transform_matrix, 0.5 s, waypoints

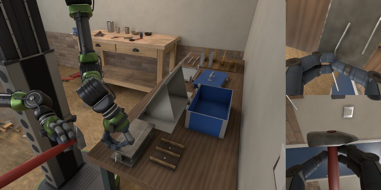R 404 -229 160, 96 -27 10, -8 8 99, 14, tips 0 -17 145, 12 14 146, -12 14 146. L 494 -106 64, 0 -4 -100, 97 26 -1, 0, tips 0 6 128, 12 -5 131, -12 -5 131. Base. Camera 802 -466 551, -42 76 -50, 88 48 -2
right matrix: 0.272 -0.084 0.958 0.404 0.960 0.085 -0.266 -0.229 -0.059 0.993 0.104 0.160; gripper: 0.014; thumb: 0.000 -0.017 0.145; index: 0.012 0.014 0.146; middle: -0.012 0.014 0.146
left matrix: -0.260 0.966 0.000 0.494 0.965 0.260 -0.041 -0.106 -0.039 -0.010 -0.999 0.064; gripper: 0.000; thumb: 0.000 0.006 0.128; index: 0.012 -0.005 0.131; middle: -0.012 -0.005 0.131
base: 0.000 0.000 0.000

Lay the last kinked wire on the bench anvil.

right matrix: 0.272 -0.085 0.958 0.404 0.960 0.086 -0.265 -0.229 -0.060 0.993 0.105 0.160; gripper: 0.000; thumb: 0.000 0.009 0.132; index: 0.012 -0.011 0.133; middle: -0.012 -0.008 0.135
left matrix: -0.259 0.966 0.000 0.493 0.965 0.259 -0.041 -0.106 -0.039 -0.010 -0.999 0.059; thumb: 0.000 0.003 0.127; index: 0.012 -0.003 0.129; middle: -0.012 -0.002 0.128
